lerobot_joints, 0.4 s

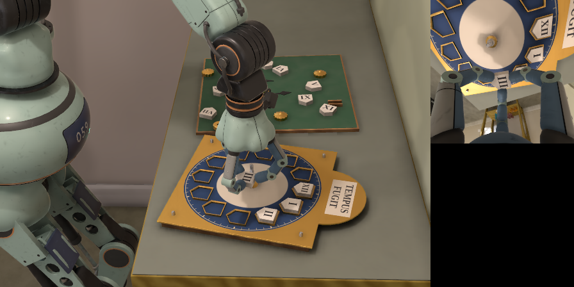R joints 29 37 90 5 48 19, 471 -264 72, -1 1 -100, 62 -78 -2, 27, tips 0 -23 132, 18 10 132, -17 10 132. Torso joints 287. Base. Camera 597 -1147 781, -16 80 -57, 99 16 -5
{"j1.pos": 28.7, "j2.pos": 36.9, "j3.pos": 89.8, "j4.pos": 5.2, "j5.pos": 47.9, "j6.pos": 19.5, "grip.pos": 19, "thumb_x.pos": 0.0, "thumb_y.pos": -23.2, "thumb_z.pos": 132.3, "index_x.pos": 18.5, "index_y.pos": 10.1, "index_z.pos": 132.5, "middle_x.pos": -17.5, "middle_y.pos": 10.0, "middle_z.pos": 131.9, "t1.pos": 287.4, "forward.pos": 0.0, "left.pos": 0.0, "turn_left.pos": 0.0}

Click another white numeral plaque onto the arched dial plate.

{"j1.pos": 31.8, "j2.pos": 41.1, "j3.pos": 88.5, "j4.pos": 5.2, "j5.pos": 44.8, "j6.pos": 13.4, "grip.pos": 9, "thumb_x.pos": 0.0, "thumb_y.pos": -14.2, "thumb_z.pos": 127.3, "index_x.pos": 9.4, "index_y.pos": 1.3, "index_z.pos": 125.5, "middle_x.pos": -9.7, "middle_y.pos": 4.0, "middle_z.pos": 126.8, "t1.pos": 287.4, "forward.pos": -0.1, "left.pos": 0.2, "turn_left.pos": 0.0}
